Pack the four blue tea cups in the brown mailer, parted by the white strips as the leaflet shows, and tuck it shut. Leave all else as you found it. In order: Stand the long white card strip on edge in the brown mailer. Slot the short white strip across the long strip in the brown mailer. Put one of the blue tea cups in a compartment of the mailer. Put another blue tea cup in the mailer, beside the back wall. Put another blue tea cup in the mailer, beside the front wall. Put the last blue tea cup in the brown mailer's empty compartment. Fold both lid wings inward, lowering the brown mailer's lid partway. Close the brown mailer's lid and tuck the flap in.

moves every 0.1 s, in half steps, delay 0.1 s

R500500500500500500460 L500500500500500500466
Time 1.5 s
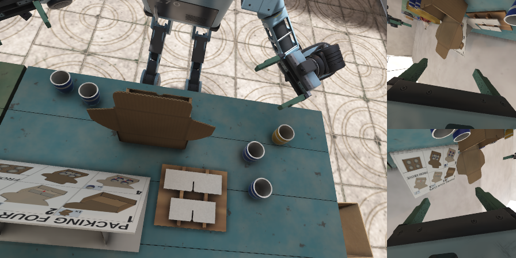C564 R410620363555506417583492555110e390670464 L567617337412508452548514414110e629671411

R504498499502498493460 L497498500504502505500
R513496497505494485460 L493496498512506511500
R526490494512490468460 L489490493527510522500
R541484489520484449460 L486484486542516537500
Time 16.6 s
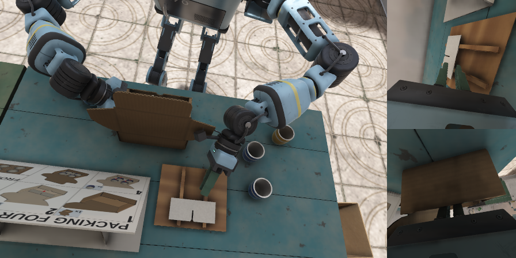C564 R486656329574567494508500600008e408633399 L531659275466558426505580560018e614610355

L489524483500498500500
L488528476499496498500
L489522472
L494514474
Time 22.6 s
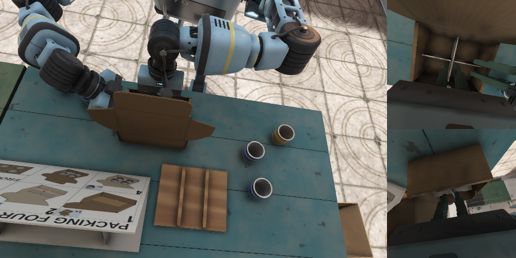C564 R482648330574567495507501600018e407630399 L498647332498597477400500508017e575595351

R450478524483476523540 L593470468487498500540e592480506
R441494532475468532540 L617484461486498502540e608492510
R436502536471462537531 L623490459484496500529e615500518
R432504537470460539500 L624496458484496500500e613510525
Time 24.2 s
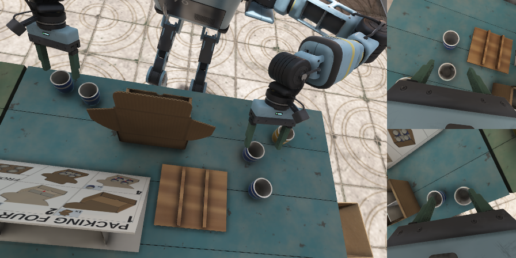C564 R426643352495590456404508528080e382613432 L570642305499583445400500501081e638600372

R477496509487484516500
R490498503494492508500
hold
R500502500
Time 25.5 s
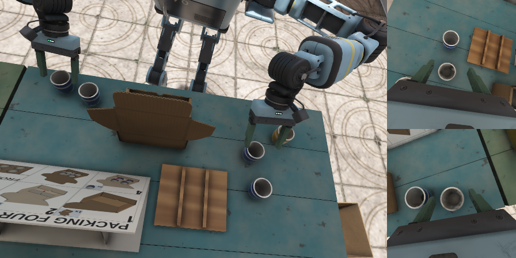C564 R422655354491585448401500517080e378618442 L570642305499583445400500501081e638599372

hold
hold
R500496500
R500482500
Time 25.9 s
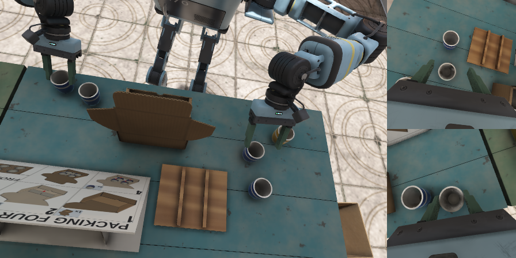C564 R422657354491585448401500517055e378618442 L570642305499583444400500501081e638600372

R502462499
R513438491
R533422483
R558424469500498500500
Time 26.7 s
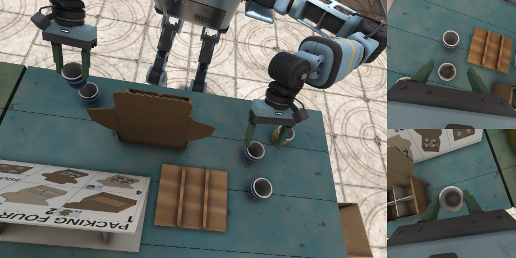C564 R439634345492585448401500516055e387609421 L570642305499583444400500501081e638600372

R602488447e568484416
R604496446499496498500 L500498500
R602508447499494498500
R601508449497494500500
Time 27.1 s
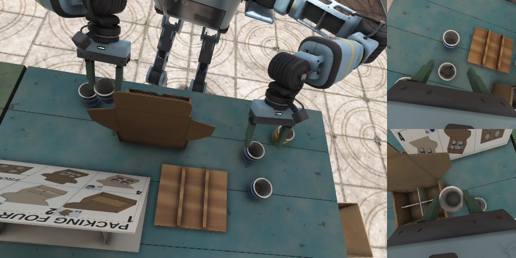C564 R465632332494585448401500512055e402606401 L570642305499583445400500501081e638600372

R595516454499494498500e580496445
R571514463
R546510477
R521506490500498500500
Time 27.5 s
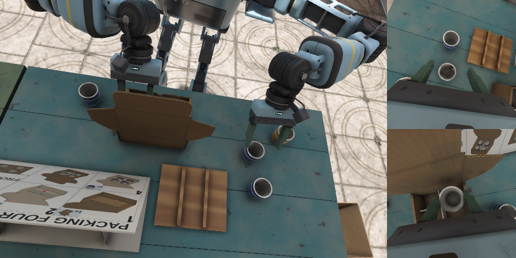C564 R483635322496585447400500508055e419606390 L570642305499583445400500501081e638599372

hold
hold
hold
R496518493 L503516503
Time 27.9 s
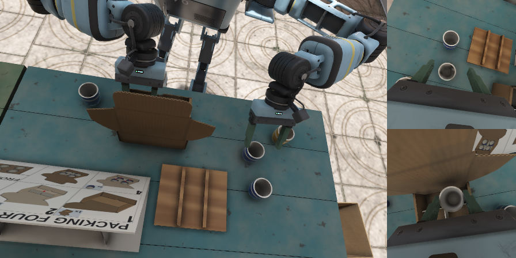C564 R484635322496585447400500508055e421606388 L570642305499583445400500501081e638599372

R494538487498502501500 L505536503
R495558488 L507554502
R498568494 L504562502
R499566498 L503554503
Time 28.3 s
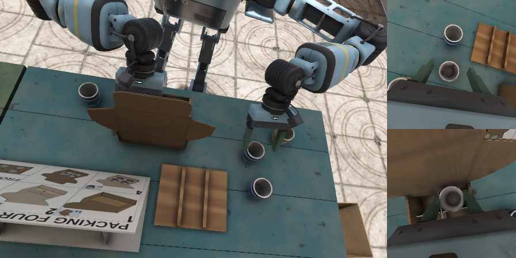C564 R483645319495585447400500509055e421611388 L571651305499583445400500501081e639602372

R500554500e493522504 L501540502498500501469
R500538500e494512502 L500520500
R500524500e498512501 L500506500
hold
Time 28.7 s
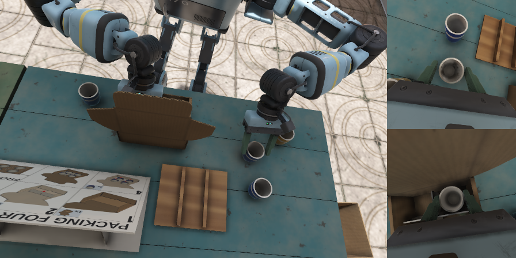C564 R483655319495584447400500509055e420617388 L571658306499583444400500501058e640607372

R500504500500500500510 L500500500
R500500500500500500503
L500496500
L500478500
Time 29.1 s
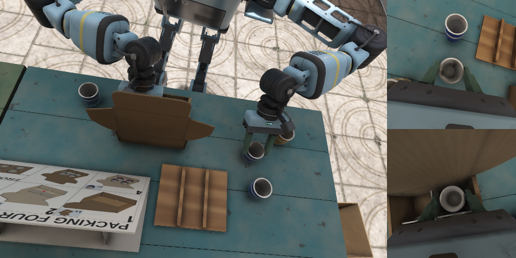C564 R483656319495584447400500509058e420618389 L571658306499583444400500501056e640606372

R500496500 L494456502
R500478500 L473442512
R498458501 L447438524e468462478
R494440505 L419440537500502500500
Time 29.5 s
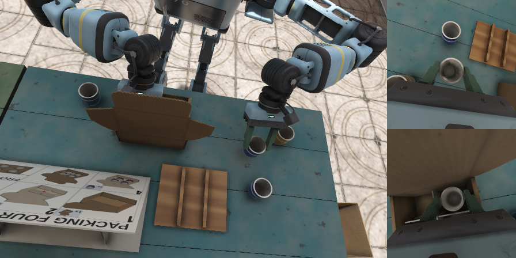C564 R483653319495584447400500509058e420617388 L567648307499583444400499501056e638604372

R481430511500500500522 L399446544
R451442531500498500500 L389452545502504499500e414458452
R419462550500496500500 L384456543e407456456
R401482563502496499500 L379466534500504500500e397464459
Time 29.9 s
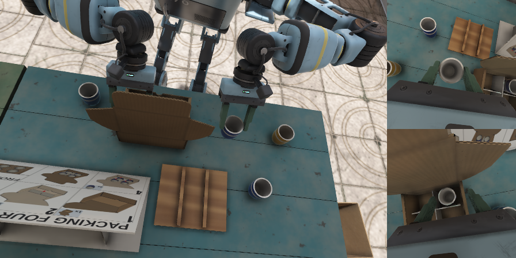C564 R476640324496584446400500507080e415610391 L545637317498583444400500504056e624594363

R395496568502494499500 L375478523498504501500e390474463
R397512567500494500500 L374498510498504501500e383486468
R401522563500494500500 L379512500500504500500e387496475
R424520549 L407516495500504500500e413504484
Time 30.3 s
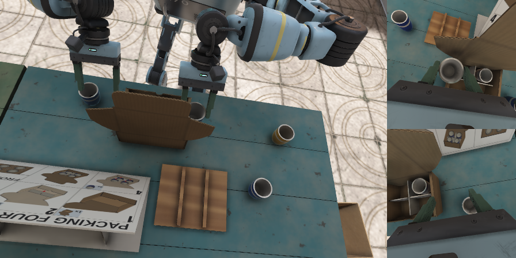C564 R456640337498584446400500504080e395612409 L521633321497583444400500506056e600588354

R451512531 L441512495e447504493
R479504515501500502500 L475506498
L494502500
R500500500 L502500499500502500500
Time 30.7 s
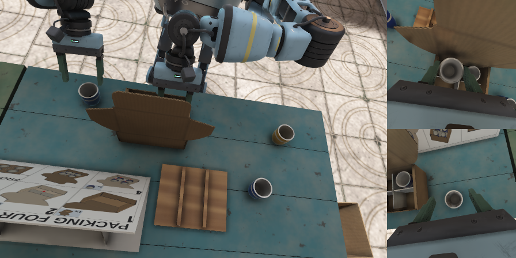C564 R444642345499584446400500502080e386614422 L506636320496583444400500507056e586589352

hold
L500500500
R500502500 L500502500
R500516500 L498518494
R500532500 L497536490
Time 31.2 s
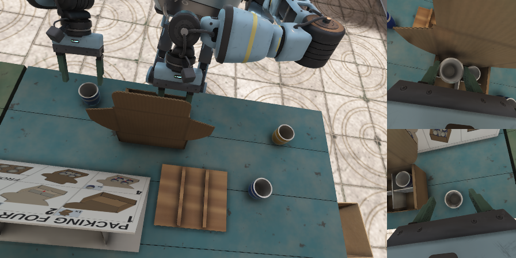C564 R444642345499585447400500502080e386614422 L506636320496583444400500508056e586589352

R500548500 L497558490
R500554500e495518510 L498572494501500502500
R500550500 L499566498
R500536500500500500469 L500554500e496522495
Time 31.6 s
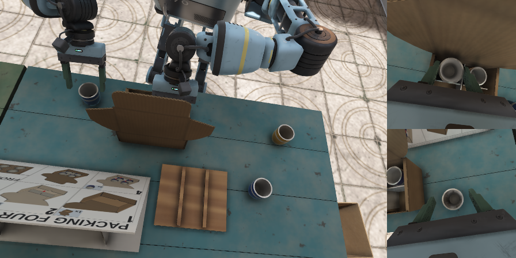C564 R444652345499585447400500502080e386618423 L506648318495583445400500508056e585596351

R501520502 L500538500
R500506500 L498524501
L500510500
L500504500500500500510
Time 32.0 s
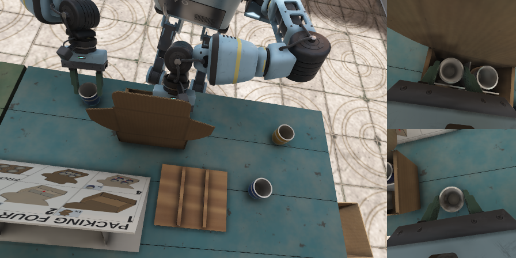C564 R444657345499585447400500502054e386620424 L506657318495583445400500508056e584600350

L500500500500500500503
R500498500 L500500500
R500482500
R502464499 L500496500
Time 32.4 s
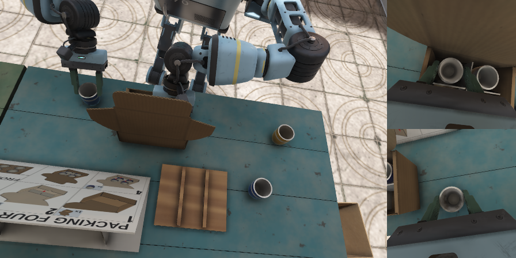C564 R444657345499585447400500502054e386620424 L505658318495583445400499508060e584600350

R516444497 L501478502
R533430493500502500500 L503458500
R559426486e536460440 L507442499
R582434483500504500500e551460425 L518436500500500500522
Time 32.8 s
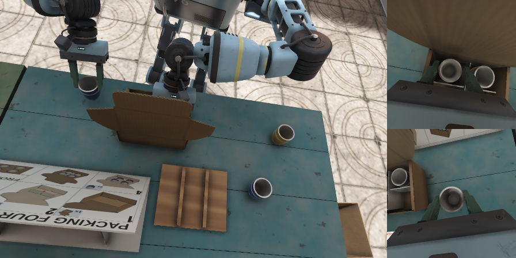C564 R447646344499585447400500503054e388615419 L506653318495583445400499508059e585598350

R595446479500506500500e568462416 L554444501e552468511
R602458478e576468420 L589458500e586472518
R607480477500504500500e581480426 L612472496
R601502480500504500500e583488434 L623484493
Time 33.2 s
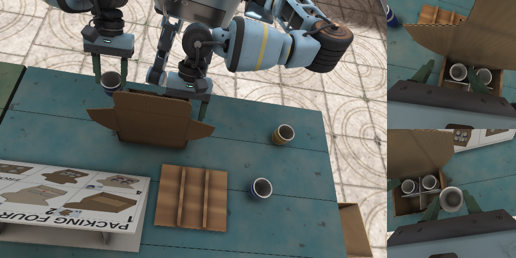C564 R467633340497585447400500506054e402607402 L517641318495583444400499508081e597591353

R576512485 L625490483500498500500
R548512491499502498500 L620496471
R520506496 L609502452499496498500
L599506431499494498500e560520533
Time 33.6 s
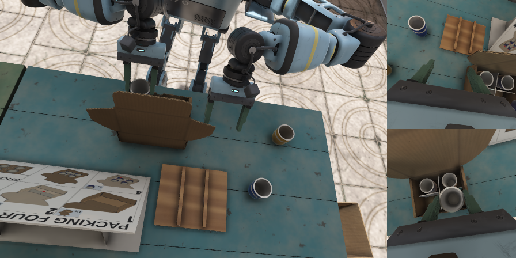C564 R483635337496585447400500508054e416606391 L541638316495583444400499508081e622594361

L582510412499494498500e537514521
L565512397497494500500e512514505
L557514391497494500500e494514492
L551512396496494498500e487514488
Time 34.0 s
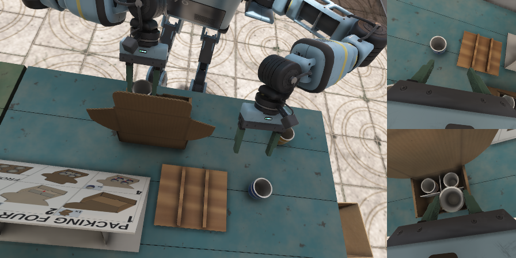C564 R485635336496585447400500508054e416606391 L561640299497582443400499504081e630598366

L539510419e485508489
L527504448497498500500
L513500476
L502498493
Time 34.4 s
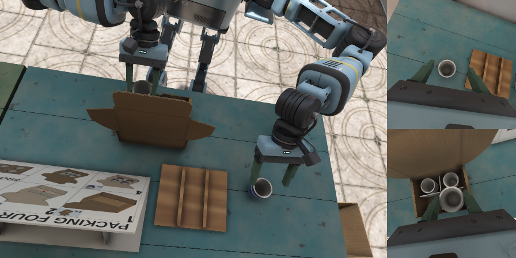C564 R485635336496585447400500508054e416606391 L572643278500581442400500501081e628600364

hold
hold
R500518500 L500516500
R500540500 L503536500
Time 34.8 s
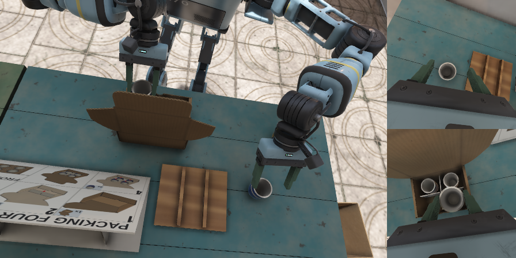C564 R485635336496585447400500508054e416606391 L572643277500581441400500501081e627600364

R500560500 L504552499
R500570500e493532504 L504560499
R498566501 L503554500
R498552501 L500540500500500500469
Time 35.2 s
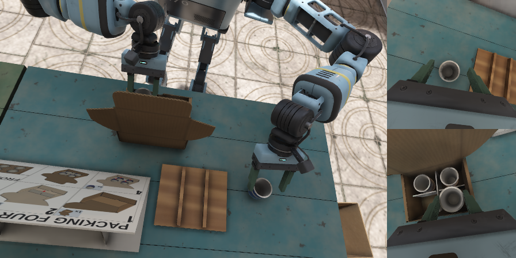C564 R485647336496585447400500508054e415612391 L573653277500581441400500500081e628604363

R501538502 L498522501
R501524502
R501510502
R500502500501500502510
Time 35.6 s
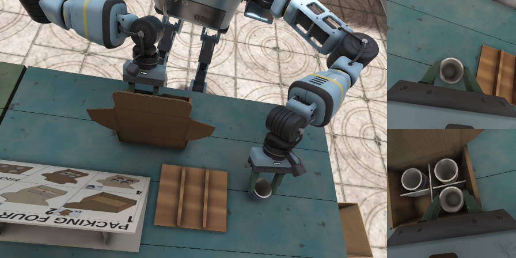C564 R485656336496585447400500508054e415617392 L573658277500581441400500500056e628607363

R500500500501500502505
hold
R500500500
L500496500
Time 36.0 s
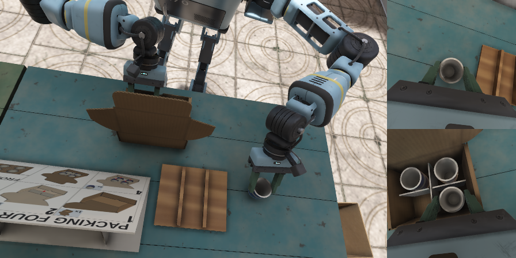C564 R485656336495585447400500508059e415617392 L573658277500581441400500500054e628607363

L500480500
R500496500 L497462503
R500478500 L486450520
R500456500e503490497 L473446542e505472506
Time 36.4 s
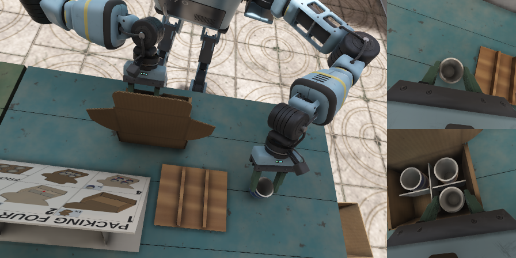C564 R485656336495585447400500508059e415617392 L573654278500581441400500501054e628605363

R499438498500496500500e500464500 L454450566e503470510
R495428497501488502477e494448505 L438458584500502500500e497472505
R487422490504472505500e482454513 L429464592
R481426484508454506500e476466518 L426466592
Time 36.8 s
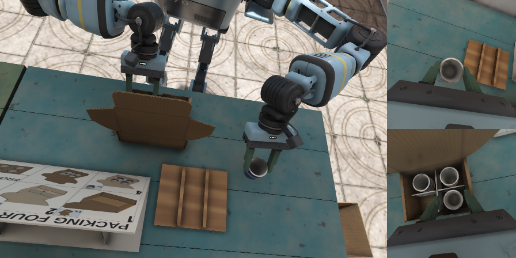C564 R484644336497585447400499504059e414610392 L563644291499581441400500501054e629599365

R475432480511442509500e480470517 L422470590501502502500
R471434475511436509500e488470513 L418470588
R468436472511436509500 L414474584500502500500
R468440469511434509500 L407478579500504500500
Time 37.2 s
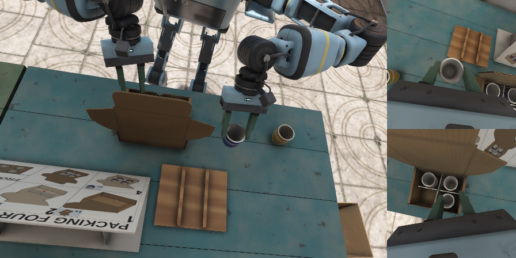C564 R479628332512589456407494464036e410603395 L546636311498581441400499502054e622593362

R466446466511434509500 L401486571
R463448463511436509500 L397492561500504500500
R461458460509438511500 L398504553500506500500e398484479
R461470457509440511500 L403512543e405484487
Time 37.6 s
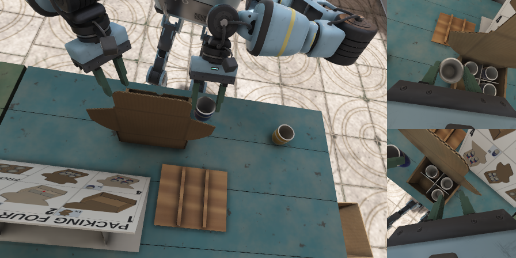C564 R471615325524593473436495424036e415598393 L525633327497581441400500505054e603588355

R463488460508444509500 L425514532501504502500
R466502466506448508500 L452512520
R468512472506456508500 L472510513500502500500
R476514481505468506500 L487504506
